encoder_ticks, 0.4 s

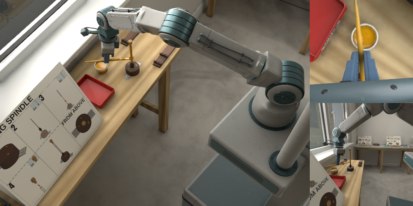R joints -31 61 -31 68 40 54 123, 707 193 85, 10 11 -99, 76 -65 0, 9. Torso joints 516. Base. Camera -137 807 1276, 38 -41 -83, -74 -68 -1
1693,2745,1696,2823,2506,2658,3448,9,516,0,0,2048

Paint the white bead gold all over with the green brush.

1695,2754,1699,2822,2509,2650,3446,0,516,0,0,2048
